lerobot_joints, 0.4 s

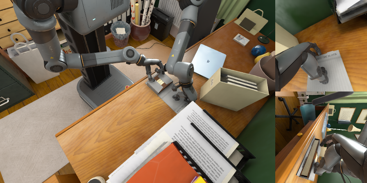R joints -11 12 -63 100 -56 -32 -2, 391 107 703, 81 -11 -58, 21 97 10, 41, tips 17 7 117, 27 85 118, 6 44 75, -13 41 66. L joints 54 43 -87 94 28 -57 99, 582 84 666, -10 -12 -99, -97 -20 12, 29, tips 17 -17 107, 27 -79 109, 6 -44 75, -13 -40 67. Torso joints 569. Base. Camera 567 -362 1378, -26 40 -88, 74 66 8
{"right_j1.pos": -10.8, "right_j2.pos": 12.0, "right_j3.pos": -62.9, "right_j4.pos": 100.3, "right_j5.pos": -56.0, "right_j6.pos": -32.4, "right_j7.pos": -2.3, "right_grip.pos": 43, "right_thumb_x.pos": 17.0, "right_thumb_y.pos": 7.1, "right_thumb_z.pos": 117.1, "right_index_x.pos": 27.2, "right_index_y.pos": 85.2, "right_index_z.pos": 118.3, "right_middle_x.pos": 5.6, "right_middle_y.pos": 43.6, "right_middle_z.pos": 75.0, "right_ring_x.pos": -13.2, "right_ring_y.pos": 40.7, "right_ring_z.pos": 66.2, "left_j1.pos": 53.9, "left_j2.pos": 43.4, "left_j3.pos": -87.3, "left_j4.pos": 93.8, "left_j5.pos": 28.4, "left_j6.pos": -57.5, "left_j7.pos": 99.2, "left_grip.pos": 30, "left_thumb_x.pos": 17.3, "left_thumb_y.pos": -16.6, "left_thumb_z.pos": 107.3, "left_index_x.pos": 27.0, "left_index_y.pos": -79.4, "left_index_z.pos": 109.4, "left_middle_x.pos": 5.6, "left_middle_y.pos": -43.9, "left_middle_z.pos": 75.0, "left_ring_x.pos": -13.1, "left_ring_y.pos": -40.1, "left_ring_z.pos": 66.7, "t1.pos": 569.3, "forward.pos": 0.0, "left.pos": 0.0, "turn_left.pos": 0.0}

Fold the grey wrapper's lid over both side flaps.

{"right_j1.pos": -10.7, "right_j2.pos": 11.9, "right_j3.pos": -62.3, "right_j4.pos": 98.8, "right_j5.pos": -56.3, "right_j6.pos": -31.5, "right_j7.pos": -1.2, "right_grip.pos": 43, "right_thumb_x.pos": 24.9, "right_thumb_y.pos": 6.2, "right_thumb_z.pos": 117.2, "right_index_x.pos": 27.2, "right_index_y.pos": 85.9, "right_index_z.pos": 119.3, "right_middle_x.pos": 5.6, "right_middle_y.pos": 43.7, "right_middle_z.pos": 75.1, "right_ring_x.pos": -13.2, "right_ring_y.pos": 40.7, "right_ring_z.pos": 66.3, "left_j1.pos": 61.5, "left_j2.pos": 34.6, "left_j3.pos": -92.4, "left_j4.pos": 87.9, "left_j5.pos": 35.8, "left_j6.pos": -73.3, "left_j7.pos": 90.6, "left_grip.pos": 14, "left_thumb_x.pos": 17.3, "left_thumb_y.pos": -17.0, "left_thumb_z.pos": 107.5, "left_index_x.pos": 25.9, "left_index_y.pos": -69.1, "left_index_z.pos": 107.5, "left_middle_x.pos": 5.6, "left_middle_y.pos": -43.8, "left_middle_z.pos": 75.3, "left_ring_x.pos": -13.1, "left_ring_y.pos": -40.8, "left_ring_z.pos": 66.2, "t1.pos": 568.8, "forward.pos": -0.1, "left.pos": 0.0, "turn_left.pos": 0.0}
